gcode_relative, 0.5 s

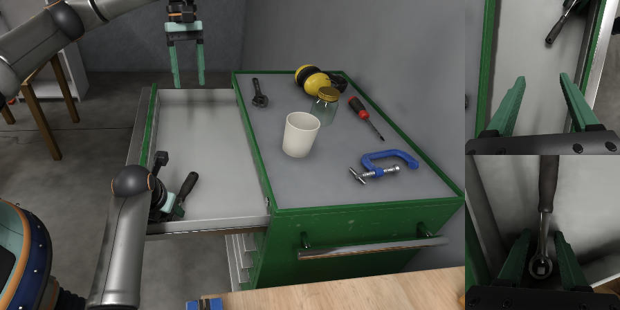R 369 214 867, 21 42 -88, 91 -42 1, 36. L 425 435 1099, 7 -27 -96, -97 -25 0, 52. Camera 423 -230 1430, 14 74 -65, 99 -13 6

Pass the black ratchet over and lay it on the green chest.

T1 G91 G1 X0.2 Y0.4 Z2.7 A0.0 B0.0 C0.0 S0.0
